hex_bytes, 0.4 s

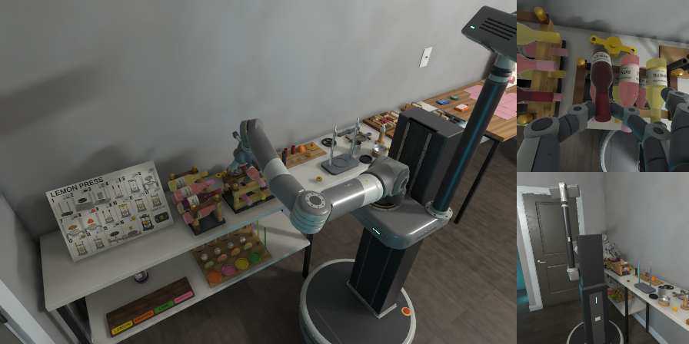R -76 876 1147, -16 90 40, 84 -8 53, 16, tips 0 -21 174, 30 95 176, 0 18 177, -30 95 176. Base. Camera 1906, -1 62 79, 100 1 0

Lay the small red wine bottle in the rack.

56B7A59E67377E27F0FD3800800800800800800800800800800800800800800800
